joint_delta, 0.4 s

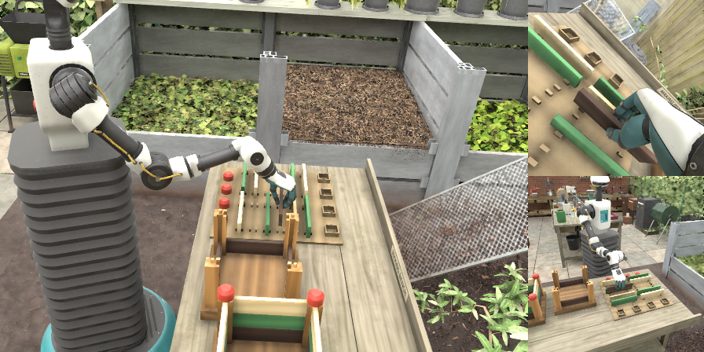R joints 33 1 72 -5 -68 10, 620 -260 84, 0 0 -100, 98 -17 0, 8, tips 15 35 125, 21 58 126, 4 56 125, -12 52 121, -28 54 109. Torso joints 457. Base. Camera 73 -1527 1045, 30 79 -53, 95 -32 5

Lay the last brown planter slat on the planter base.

R513541633487338571492t501513496i500492497m500497498r500498500l500501500 B500500500
